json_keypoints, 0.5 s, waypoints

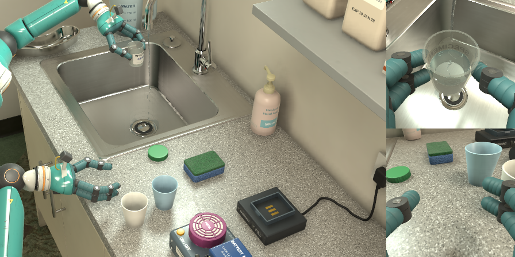R 423 130 974, 82 53 -21, 54 -84 1, 65, tips 0 -42 145, 12 41 147, -12 41 147. L 299 643 1009, 80 -29 -53, -34 -94 -1, 40, tips 0 29 145, 12 -29 147, -12 -28 146. Camera 859 -858 2015, -18 75 -63, 96 27 5
{"right": {"points": [324.0, 66.6, 998.7, 400.0, 165.6, 973.2, 446.0, 93.7, 974.1], "thumb": [0.0, -41.7, 145.2], "index": [11.5, 40.7, 146.8], "middle": [-11.5, 40.9, 146.6]}, "left": {"points": [203.2, 676.9, 1072.5, 288.6, 614.6, 1008.4, 309.2, 670.6, 1009.2], "thumb": [0.0, 28.5, 145.1], "index": [11.5, -28.6, 146.6], "middle": [-11.5, -27.8, 146.3]}}

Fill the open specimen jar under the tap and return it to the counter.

{"right": {"points": [324.0, 66.5, 998.7, 399.9, 165.6, 973.2, 446.2, 93.4, 974.1], "thumb": [0.0, -42.0, 145.2], "index": [11.5, 41.2, 146.8], "middle": [-11.5, 41.4, 146.7]}, "left": {"points": [218.1, 649.5, 1070.4, 303.8, 590.6, 1006.4, 320.9, 632.1, 1007.0], "thumb": [0.0, 12.4, 140.1], "index": [11.5, -13.8, 142.7], "middle": [-11.5, -15.4, 143.5]}}
